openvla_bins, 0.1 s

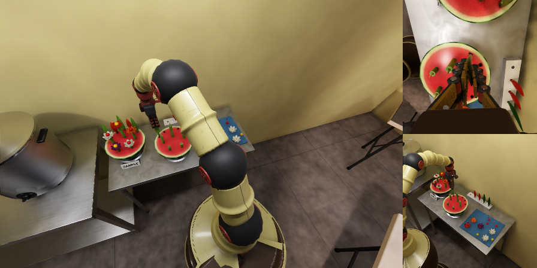R -271 -58 976, -1 60 80, -30 -76 57, 6. Camera 982, 0 -59 -80

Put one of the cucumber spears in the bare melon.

128 130 131 128 128 128 0
